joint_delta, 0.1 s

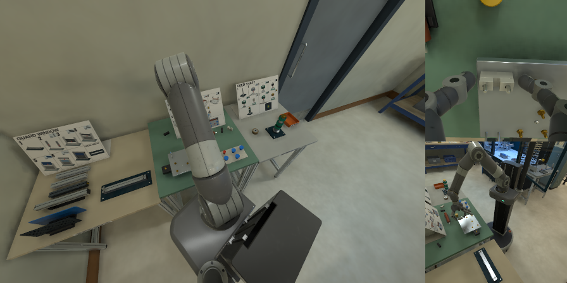R joints 18 41 -18 116 29 39 128, 473 -218 71, 5 15 -99, -91 41 2, 58, tips 0 -40 175, 30 124 157, 0 41 178, -30 123 159. Torso joints 872. Base. Head -45 53. Camera -8 104 883, 42 -43 -80, -71 -70 0

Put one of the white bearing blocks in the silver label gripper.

R491480487505484517505501t500498501i500500499m500500499r500503497 B500500500
